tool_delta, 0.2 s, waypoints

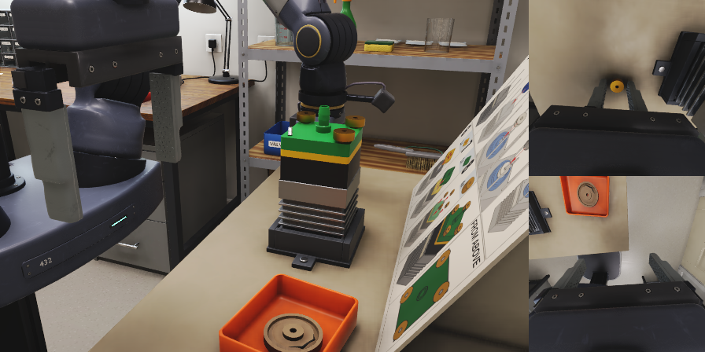R -105 124 324, 0 100 0, -37 0 -93, 110. L 85 284 667, 0 100 0, -36 0 -93, 34. Camera 301, 0 37 93, 100 0 0

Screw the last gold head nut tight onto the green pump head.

R500500500500500500500 L500500501500500500466
